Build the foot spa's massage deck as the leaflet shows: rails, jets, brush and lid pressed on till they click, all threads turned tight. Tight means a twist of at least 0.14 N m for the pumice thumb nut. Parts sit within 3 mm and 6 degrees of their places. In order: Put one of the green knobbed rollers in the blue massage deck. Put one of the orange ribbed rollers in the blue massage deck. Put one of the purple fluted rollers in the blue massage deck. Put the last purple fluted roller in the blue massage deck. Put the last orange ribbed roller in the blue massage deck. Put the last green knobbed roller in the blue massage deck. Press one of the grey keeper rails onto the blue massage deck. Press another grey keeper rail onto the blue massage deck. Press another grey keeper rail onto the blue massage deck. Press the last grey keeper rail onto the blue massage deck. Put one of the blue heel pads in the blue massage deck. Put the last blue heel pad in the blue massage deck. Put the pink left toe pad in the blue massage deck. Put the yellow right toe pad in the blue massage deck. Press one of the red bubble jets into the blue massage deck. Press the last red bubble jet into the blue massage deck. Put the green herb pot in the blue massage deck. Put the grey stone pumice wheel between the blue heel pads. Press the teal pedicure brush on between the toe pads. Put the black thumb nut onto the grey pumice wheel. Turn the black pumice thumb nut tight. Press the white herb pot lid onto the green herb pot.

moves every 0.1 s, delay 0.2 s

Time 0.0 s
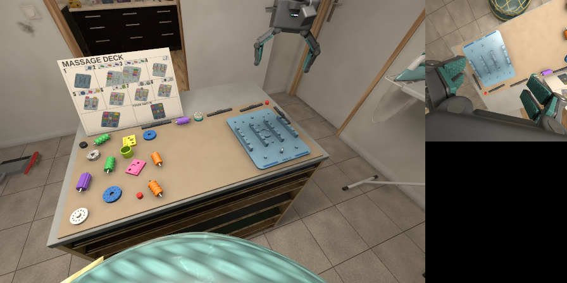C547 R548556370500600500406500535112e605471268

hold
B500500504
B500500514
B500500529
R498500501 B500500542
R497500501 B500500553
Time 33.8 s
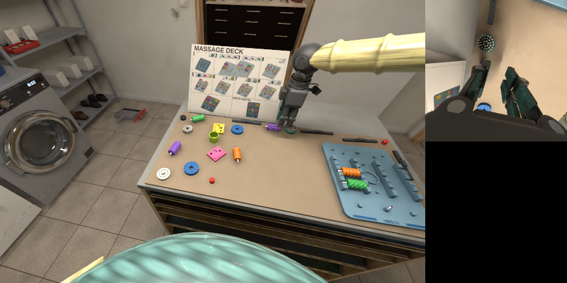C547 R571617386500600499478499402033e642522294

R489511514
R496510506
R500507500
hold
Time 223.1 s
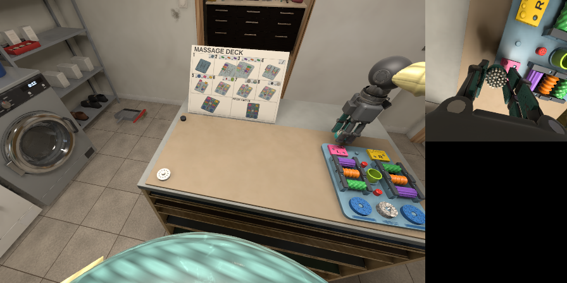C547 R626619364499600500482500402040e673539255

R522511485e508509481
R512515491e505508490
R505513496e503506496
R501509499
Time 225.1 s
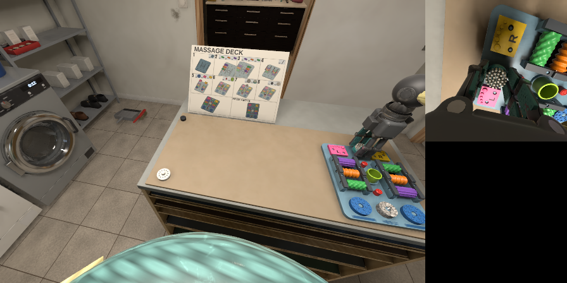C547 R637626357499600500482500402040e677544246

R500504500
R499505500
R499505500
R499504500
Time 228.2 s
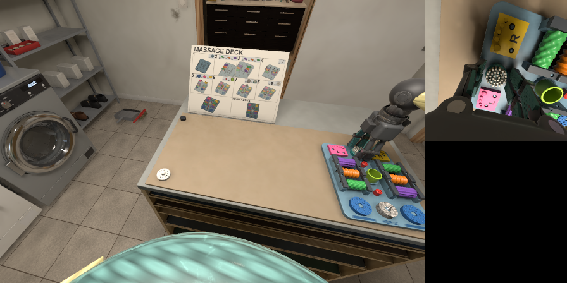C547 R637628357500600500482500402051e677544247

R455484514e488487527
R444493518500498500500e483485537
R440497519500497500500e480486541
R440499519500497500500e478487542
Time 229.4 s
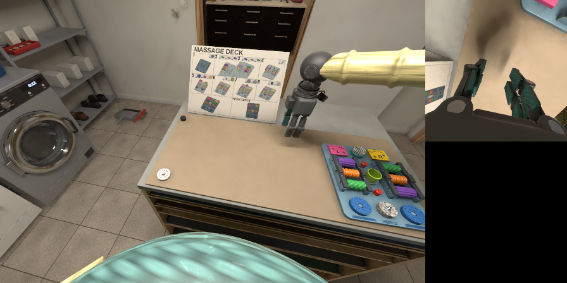C547 R573619377500600500491500400051e650529291

R440499519500497501500e459498537
R441500519500497501500e458499535
R441500519501497501500e457501533
R440500518501497500500e456503531
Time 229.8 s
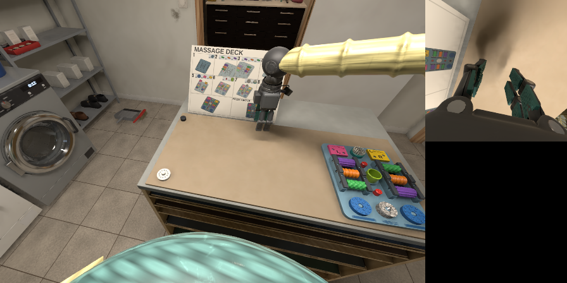C547 R547618386500600499495499400051e632527308

R440499518501497500500e453504530
R441499519501497501500e452504527
R441500519501497501500e451506526
R442500519501497500500e449508524
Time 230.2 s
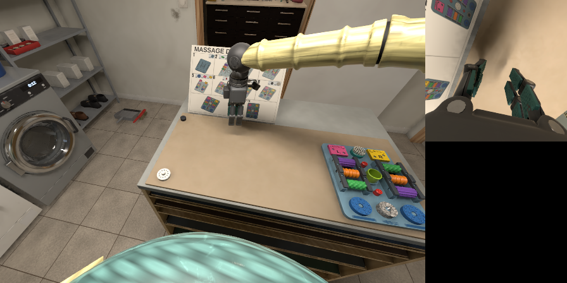C547 R521618394501600500500500400051e612528322

R442500519500497500500e448509522
R441500519500497501500e447510519
R443500519501498501500e447510516
R447501517501498500500e450512513
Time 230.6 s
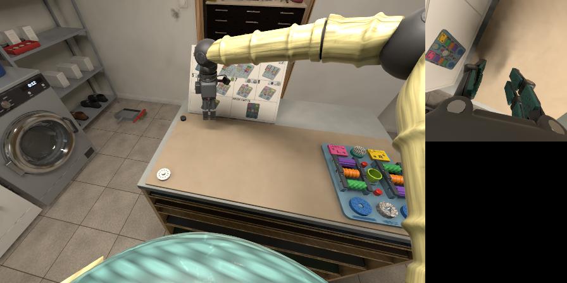C547 R495618402500600499505499400051e589531333

R454501515e455512510
R463504512e463511507
R473508509e473511505
R484509506
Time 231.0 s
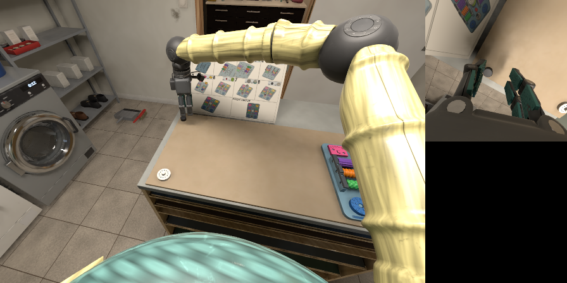C547 R472619410500600499508499400051e566537340

R494509503
R500506501
R501503500
hold
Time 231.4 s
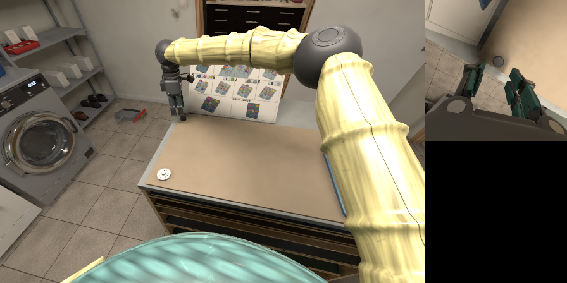C547 R464622412500600500508500400051e557541341

hold
hold
hold
hold
hold
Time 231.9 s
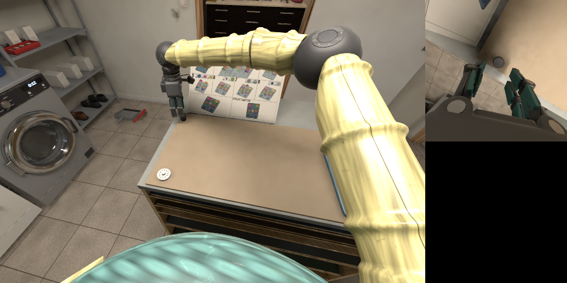C547 R464623413500600500508500400051e557541341

hold
R501500500
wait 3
R502503499500500500492
R505507499
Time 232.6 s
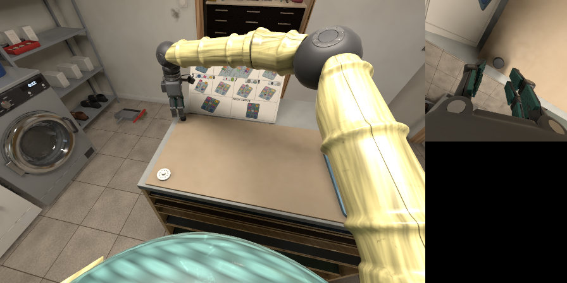C547 R464623413500600500508500400051e557541341

R508512500
R510516500
R508516499500499500500e509509502
R504514500
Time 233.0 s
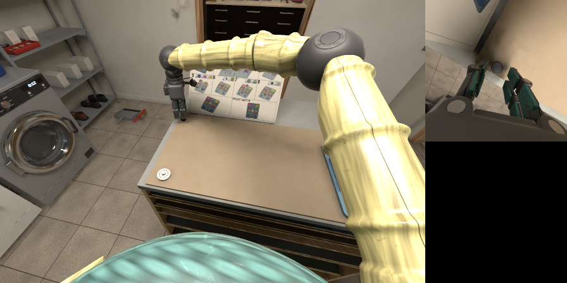C547 R466627412500600500508500400043e559542342

R501510500
R500506500
hold
hold
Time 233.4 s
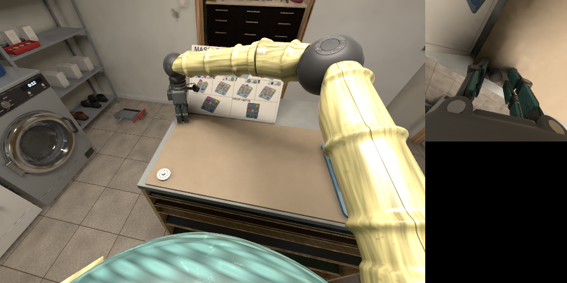C547 R468633412500600500508500400043e561545342

hold
hold
hold
R500500499500500500474
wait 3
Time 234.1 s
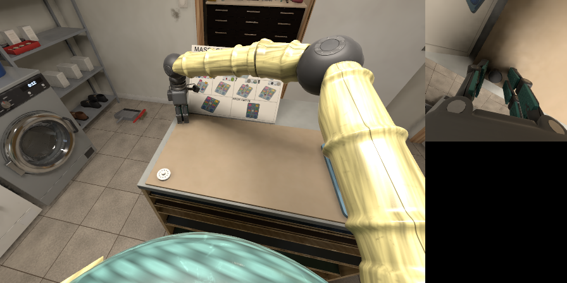C547 R468633412500600500508500400043e561545343

hold
hold
R500497500500500500493
R500491500
R502482499
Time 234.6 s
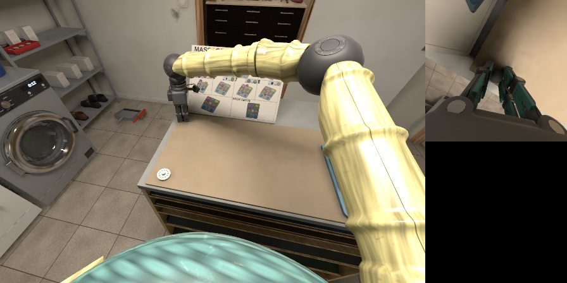C547 R468633412500600500508500400023e561545342

R505472496e508485495
R516469489500499500500e522481492
R533474478500498500500e541478488
R546484469500495500500e554478484
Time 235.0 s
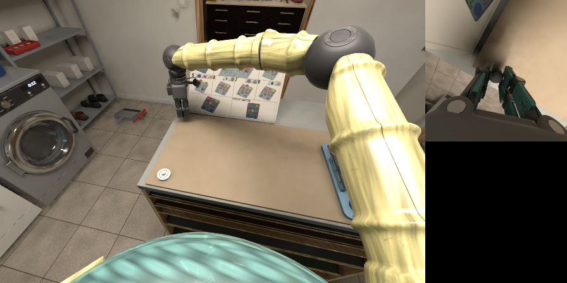C547 R470624411500600500509500400023e563541341

R552492466499491500500e558483482
R552497465499488500500e558489481
R551499465499487500500e557493479
R552499464499486499500e555494476
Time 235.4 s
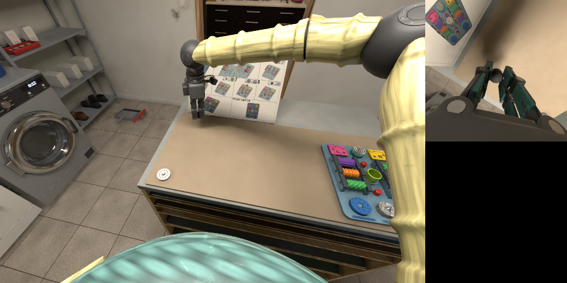C547 R490618398500600501519502402023e584531335

R552499464498486499500e554496474
R552499465499485499500e553498472
R552500465499486499500e553500469
R553500464499486499500e552502466
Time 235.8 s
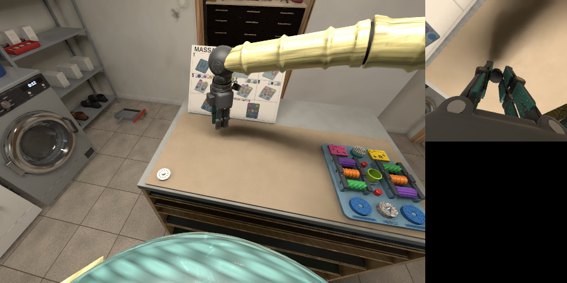C547 R512617382499600501539501408023e609528324

R552500464499486500500e551503463
R552500464499486500500e549504460
R552499465499486499500e547506458
R552499465499485499500e546508455
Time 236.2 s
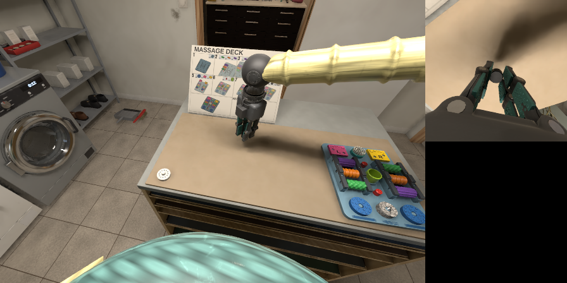C547 R538617364499600501560502420023e638529304

R552499464499485499500e544510452
R553499464499486499500e542512449
R553500465499486499500e539513446
R552500465499486499500e537515443
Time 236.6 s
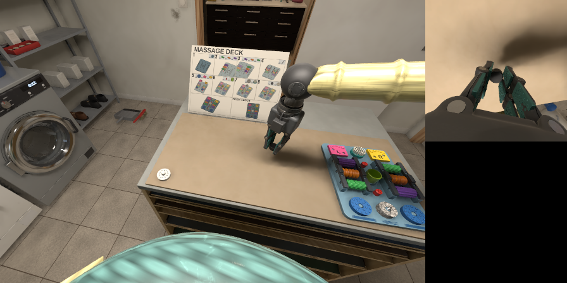C547 R557616351499600501574501433023e653532288

R552500464499486499500e534518440
R552499464499486499500e531520437
R552499464499486499500e527522435
R552499465499486499500e524524433
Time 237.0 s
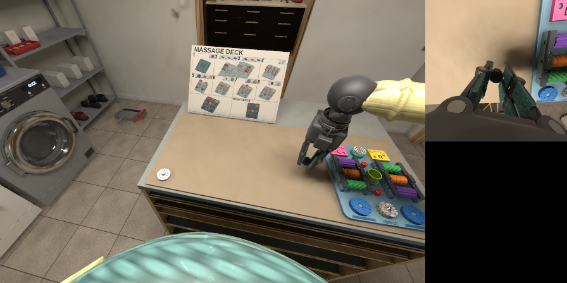C547 R580616335499600501587501450023e670539262

R552499465499486499500e520527432
R551500465499487499500e515530433
R551500465499488499500
R547500467499490499500
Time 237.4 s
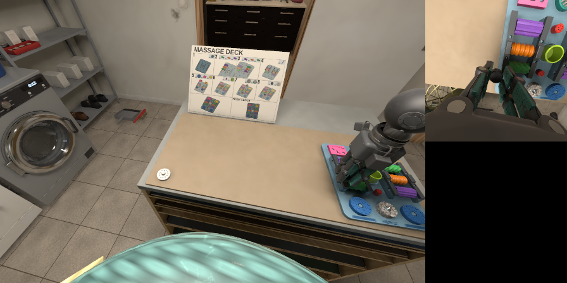C547 R603616320499600501595501469023e681550233

R541501471499494499500
R533505478499497499500
R525508484
R516510490
